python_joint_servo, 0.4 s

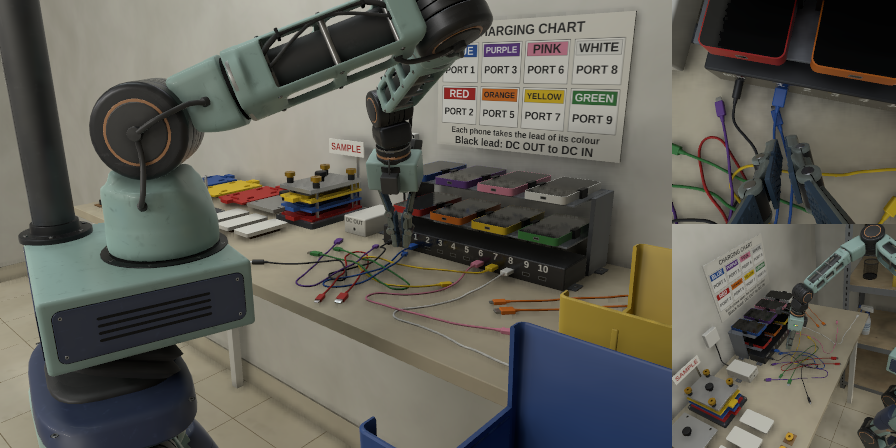R joints 29 68 70 108 -86 51 37, 539 215 58, 23 19 -95, 65 -76 0, 8. Torso joints 386. Base. Camera -117 -689 417, 47 84 -28, 87 -50 -3
arm.servo_j([0.501, 1.195, 1.218, 1.885, -1.500, 0.886, 0.654])
arm.gripper.move(0.008)
torso.move(0.386)
base.move(0.000, 0.000, 0.000)

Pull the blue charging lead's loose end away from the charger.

arm.servo_j([0.516, 1.198, 1.216, 1.888, -1.487, 0.886, 0.608])
arm.gripper.move(0.009)
